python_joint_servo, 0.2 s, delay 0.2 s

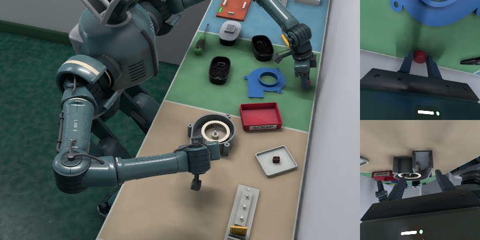R joints 105 61 -109 103 -39 70 -92, 400 -175 84, -24 67 -70, -87 -47 -14, 76. L joints 107 41 -120 78 -86 62 -135, 607 301 23, 29 6 -95, -18 98 0, 35. Torso joints 255. Base. Camera 685 -856 1062, -30 58 -76, 90 44 -2
right.servo_j([1.835, 1.069, -1.909, 1.803, -0.683, 1.227, -1.614])
right.gripper.move(0.076)
left.servo_j([1.873, 0.724, -2.100, 1.357, -1.496, 1.090, -2.348])
left.gripper.move(0.035)
torso.move(0.255)
base.move(0.000, 0.000, 0.000)

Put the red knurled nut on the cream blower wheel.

right.servo_j([1.735, 1.122, -1.920, 1.721, -0.551, 1.260, -1.611])
left.servo_j([1.874, 0.724, -2.100, 1.358, -1.496, 1.091, -2.348])
left.gripper.move(0.027)
